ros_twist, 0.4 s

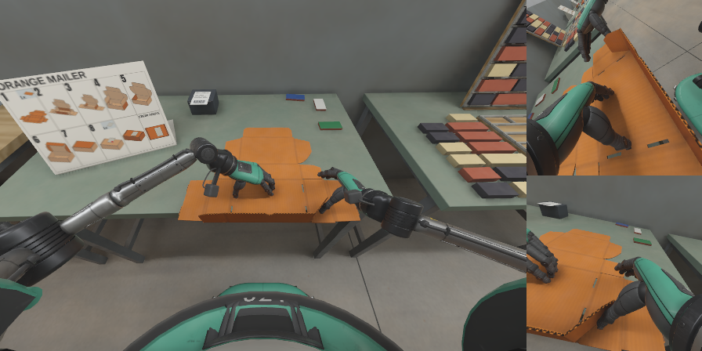R 404 -184 880, 24 46 -86, 97 -15 19, 96, tips 14 -14 122, 21 105 124, 4 106 126, -13 107 122, -28 104 102. L 411 32 856, 1 -2 -100, -11 99 -3, 96, tips 15 9 123, 21 -106 124, 4 -106 126, -13 -107 122, -28 -104 102. Base. Head 0 48. Camera 109 -1 1341, 61 0 -79, 0 -100 0

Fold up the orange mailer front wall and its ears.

right_twist: {linear: {x: 0.030, y: 0.127, z: -0.029}, angular: {x: -0.45, y: 0.42, z: 0.15}}
right_gripper: {position: 0.096}
right_thumb: {thumb_x: 0.003, thumb_y: 0.006, thumb_z: 0.001}
right_index: {index_x: 0.000, index_y: 0.000, index_z: 0.000}
right_middle: {middle_x: 0.000, middle_y: 0.000, middle_z: 0.000}
right_ring: {ring_x: 0.000, ring_y: 0.000, ring_z: 0.000}
right_little: {little_x: 0.000, little_y: 0.000, little_z: 0.000}
left_twist: {linear: {x: 0.000, y: 0.000, z: 0.000}, angular: {x: 0.00, y: 0.00, z: 0.00}}
left_gripper: {position: 0.085}
left_thumb: {thumb_x: 0.000, thumb_y: 0.000, thumb_z: 0.000}
left_index: {index_x: 0.000, index_y: 0.000, index_z: 0.000}
left_middle: {middle_x: 0.000, middle_y: 0.000, middle_z: 0.000}
left_ring: {ring_x: 0.000, ring_y: 0.000, ring_z: 0.000}
left_little: {little_x: 0.000, little_y: 0.000, little_z: 0.000}
cmd_vel: {linear: {x: 0.000, y: 0.000}, angular: {z: 0.000}}
head: {pan: 0.00, tilt: 0.00}
